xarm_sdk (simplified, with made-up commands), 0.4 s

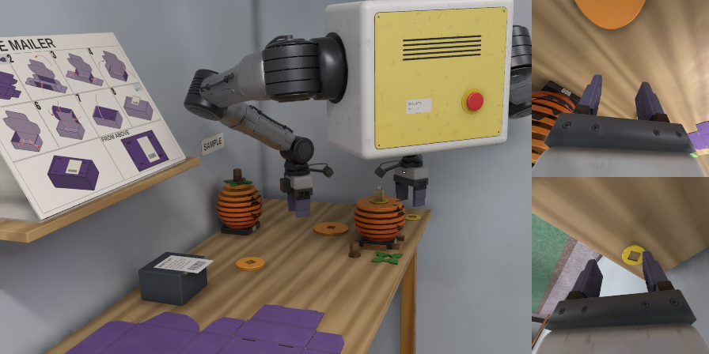R 513 -291 72, 0 0 -100, 98 17 0, 64. L 506 65 90, 0 0 -100, -100 0 0, 54. Base. Camera -1031 609 592, 93 -27 -24, -29 -95 -5
right.set_servo_cartesian([513.3, -291.2, 71.8, -179.9, -0.3, 100.0])
right.set_gripper_position(576)
left.set_servo_cartesian([505.6, 65.3, 89.8, 179.8, -0.1, -90.2])
left.set_gripper_position(487)
base.move(0.0, 0.0, 0.0)

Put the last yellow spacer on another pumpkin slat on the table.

right.set_servo_cartesian([542.5, -314.8, 43.1, -180.3, 0.0, 100.2])
left.set_servo_cartesian([548.3, 104.1, 73.5, 180.1, -0.4, -93.4])
base.move(0.1, 0.0, 0.0)
